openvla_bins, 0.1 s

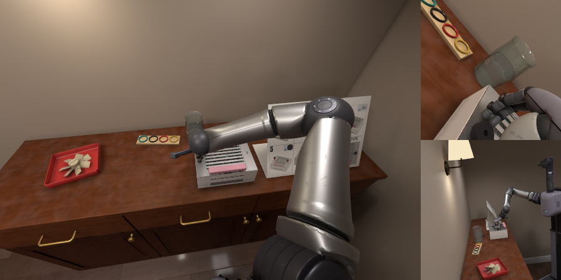R -42 63 677, 1 70 71, -5 -71 70, 35, tips 12 16 104, 20 62 106, 5 63 105, -8 34 55. Base. Head -33 46. Camera 1484, 0 -70 -72

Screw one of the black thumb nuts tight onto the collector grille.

128 128 128 128 113 114 110 128 128 128 128 128 128 128 128 128 128 128 128 128 128 128 128 128
